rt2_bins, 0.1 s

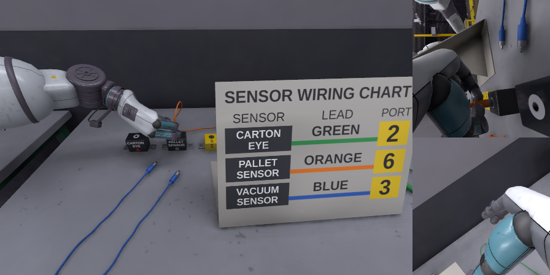R 612 -474 315, 40 73 -55, 85 -52 -8, 119, tips 21 -14 152, 30 130 154, 6 130 155. L 668 146 73, 53 -63 -57, 73 68 -6, 0, tips 22 -44 133, 27 -71 136, 9 -56 78. Base. Head 6 40. Camera 264 9 384, 77 9 -64, 11 -99 0

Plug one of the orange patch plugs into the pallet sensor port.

0 128 128 128 128 128 128 0 128 128 128 128 128 128 128 128 128 128 128 128 128 128 128 255 128 128 128 128 128 128 128 128 128 128 128 128 128 128
